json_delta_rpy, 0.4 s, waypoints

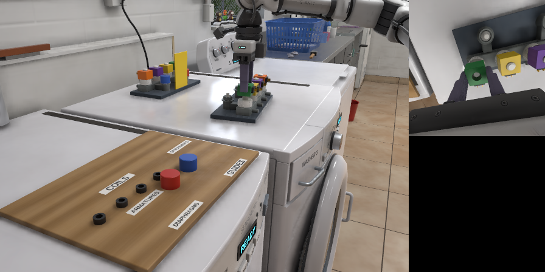R 682 -182 92, -1 0 -100, 13 -99 0, 35. Base. Camera 342 712 317, 43 -83 -36, -89 -46 0

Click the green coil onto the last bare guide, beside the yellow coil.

{"arm": {"position": {"x": -0.1, "y": 0.1, "z": -10.2}, "grip": 0.21}, "base": {"forward": -0.1, "left": 0.0, "turn_left": 0.0}}
